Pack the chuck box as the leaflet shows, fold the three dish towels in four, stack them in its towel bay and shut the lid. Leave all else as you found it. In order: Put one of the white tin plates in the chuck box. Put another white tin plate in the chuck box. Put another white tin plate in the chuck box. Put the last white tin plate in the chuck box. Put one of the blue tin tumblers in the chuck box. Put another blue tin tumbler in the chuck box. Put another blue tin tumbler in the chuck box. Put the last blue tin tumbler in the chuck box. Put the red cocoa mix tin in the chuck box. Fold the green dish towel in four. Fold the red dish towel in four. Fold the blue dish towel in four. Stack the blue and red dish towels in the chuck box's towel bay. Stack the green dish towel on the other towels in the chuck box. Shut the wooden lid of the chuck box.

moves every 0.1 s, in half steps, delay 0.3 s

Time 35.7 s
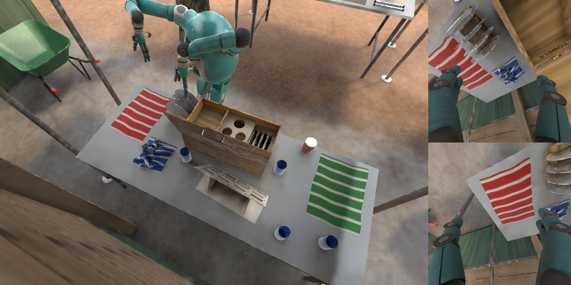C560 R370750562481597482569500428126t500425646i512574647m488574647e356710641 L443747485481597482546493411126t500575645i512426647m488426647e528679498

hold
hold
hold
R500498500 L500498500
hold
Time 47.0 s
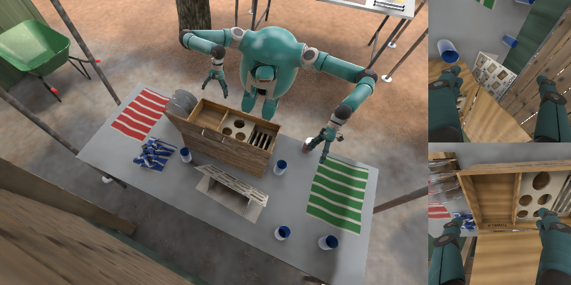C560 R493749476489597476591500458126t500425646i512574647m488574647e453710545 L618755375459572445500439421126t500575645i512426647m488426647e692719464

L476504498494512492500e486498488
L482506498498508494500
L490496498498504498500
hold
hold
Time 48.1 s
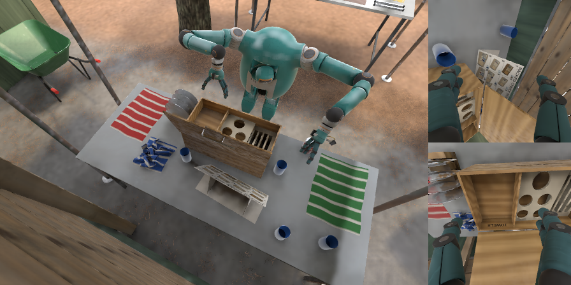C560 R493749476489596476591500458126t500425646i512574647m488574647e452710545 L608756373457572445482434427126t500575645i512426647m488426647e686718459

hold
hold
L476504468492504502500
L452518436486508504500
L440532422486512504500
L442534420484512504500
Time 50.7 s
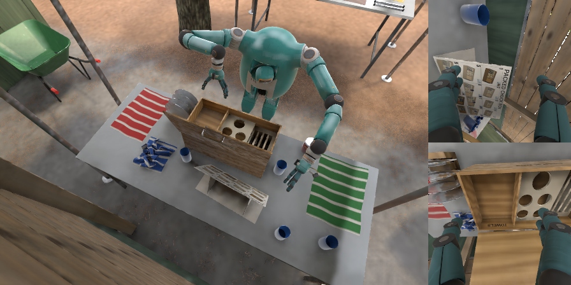C560 R493749476489596476591500458126t500425646i512574647m488574647e452710545 L583769339444555439476418449126t500575645i512426647m488426647e652739441

L490546534514518470500
L492546532514518470500
L492548532514516470500
L492544532512516470500
L494526520508510482500
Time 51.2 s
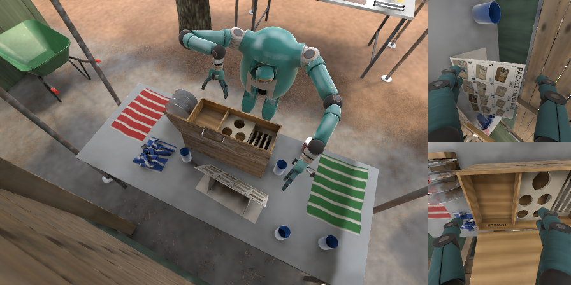C560 R493749476489596476591500458126t500425646i512574647m488574647e452710545 L582776344448567447460426446126t500575645i512426647m488426647e650738441

hold
L502500500500500498500
hold
L500500500500500500500
R498500502 L504496502502498500500
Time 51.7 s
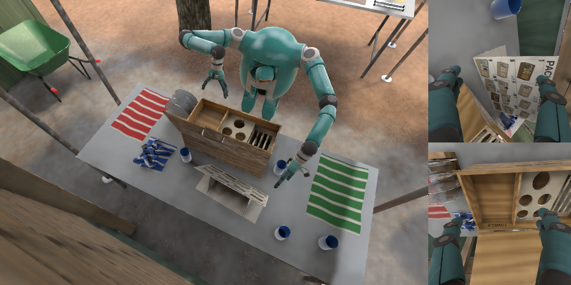C560 R493749476489596476591500458126t500425646i512574647m488574647e452710545 L581785350457580458441440445126t500575645i512426647m488426647e644737440

R492494512 L526478514508486502500
R484494522 L552456524514476502500
R478498526 L568446530516470500500
R478504524 L568446532518468500500
R476506522502500500500 L564446532518470502500
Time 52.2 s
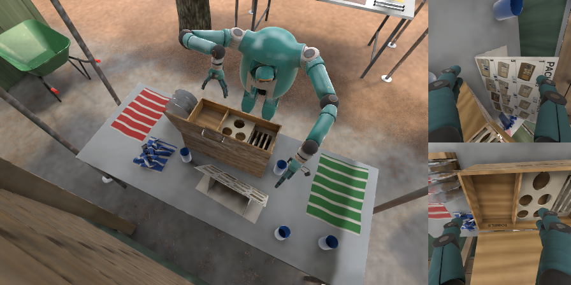C560 R493749477489596476591500458126t500425646i512574647m488574647e452710546 L583783352459581459444441442126t500575645i512426647m488426647e647736440

R476506524 L564448530518470502500
R478504524502500498500 L564452530518468500500
R478502524 L562454532518468500500e534460518
R478504524 L556464532516468500500
R478504524502500500500 L548472532516468502500
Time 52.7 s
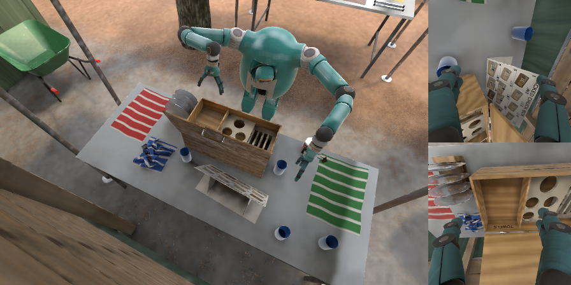C560 R486749484489597477591501458126t500425646i512574647m488574647e450710556 L602769360469587461465452420126t500575645i512426647m488426647e662725444

R478504524 L542482534514468502500
R478504524502500500500 L538486534514468500500
R478504524 L536490534514468500500
R476504522502500498500 L534492534512466502500
R476504522 L532492534512466500500
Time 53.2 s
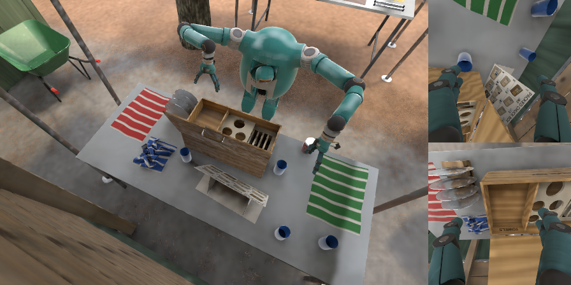C560 R481750490490597478591500458126t500425646i512574647m488574647e449710565 L617760369479592466492464407126t500575645i512426647m488426647e672717449

R478504524502500500500 L532492536512466500500
R478504524 L532492536512466502500
R478502524502500500500 L534494534512468502500
R478504524 L534494534514468500500
R476504524 L534494534514466500500
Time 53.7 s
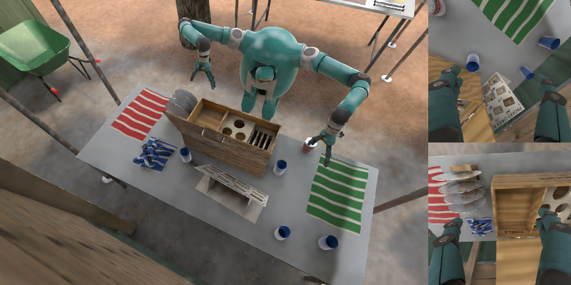C560 R474752497491597479591500458126t500425646i512574647m488574647e449710575 L626758379489595472523475406126t500575645i512426647m488426647e678714454

R476504524502500498500 L534494534512466500500
R478504524 L534492534512466500500
R478504524502502500500 L534492534512466502500
R478504524 L534494536512466502500
R478504524502500500500 L534494536514468500500
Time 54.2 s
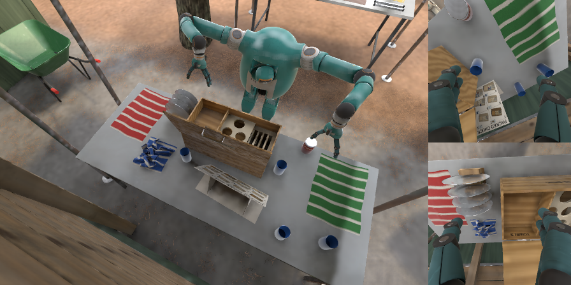C560 R468753503491598481591500458126t500425646i512574647m488574647e451708585 L635756389496598480551485415126t500575645i512426647m488426647e683712458

R478504524 L534494534514466500500
R476504524502500498500 L534494532512466502500
R476504524 L536494534512466502500
R478504524502500500500 L536492534512466500500
R480502522 L532494532512470500500
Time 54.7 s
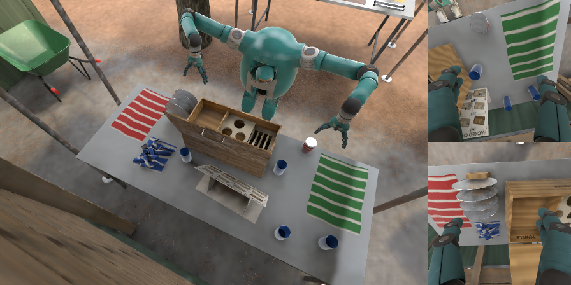C560 R462754510491598482591500458126t500425646i512574647m488574647e453706593 L645754398499600491576494435126t500575645i512426647m488426647e688710463

R486502514 L520496520508482500500
hold
L500500500500498500500
hold
hold
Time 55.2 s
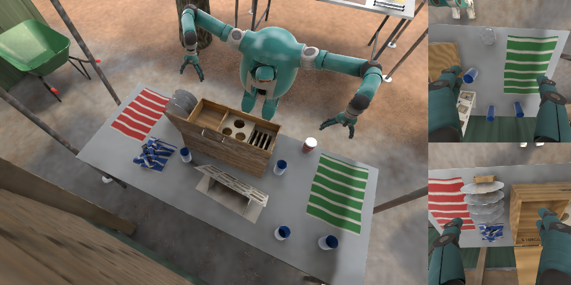C560 R457754515492598483591500458126t500425646i512574647m488574647e456704599 L653753407500600500590500457126t500575645i512426647m488426647e693709469

hold
hold
R500502500
R500506500 L498498498
R500506500 L498496498
R500504500
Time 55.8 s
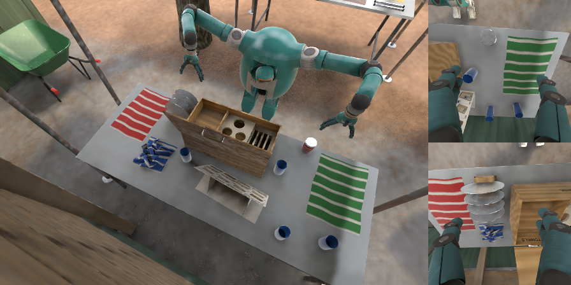C560 R457755515492598483591500458126t500425646i512574647m488574647e457704599 L653753407500600500591500458126t500575645i512426647m488426647e693709469

hold
hold
hold
B500498500
B501495500
B501492500
